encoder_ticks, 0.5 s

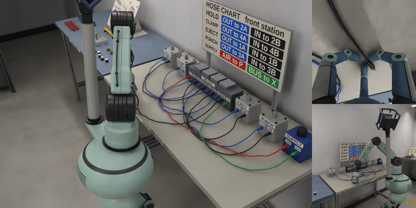R joints -64 38 105 -8 27 -49, 202 481 1, 1 13 -99, -49 86 11, 24, tips 0 -19 132, 18 10 132, -17 10 132. Torso joints 291. Base. Camera -381 -1052 1004, 37 74 -56, 87 -48 -7
1319,2482,3242,1961,2357,1486,24,0,-19,132,18,10,132,-17,10,132,291,0,0,2048

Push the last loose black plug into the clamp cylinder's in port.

1315,2480,3252,1954,2343,1503,8,0,-12,133,10,6,133,-10,6,132,291,0,0,2048
